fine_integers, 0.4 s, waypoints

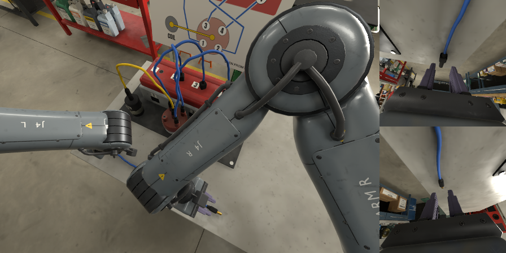R 219 -68 67, -36 -50 -79, 81 -58 0, 27. L 486 271 69, 36 50 -79, -81 59 0, 36. Base. Head -10 64. Camera 221 -11 636, 43 -8 -90, -17 -98 0
21901,-6753,6744,24190,12395,-8292,2690,48575,27128,6910,-11441,22508,3951,3588,0,0,0,-1749,11159

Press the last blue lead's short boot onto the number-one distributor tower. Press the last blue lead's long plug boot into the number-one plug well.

20938,-8006,5683,24336,12245,-8441,2690,49518,28349,5729,-11441,22516,3946,3588,28,-1,0,-1772,11159
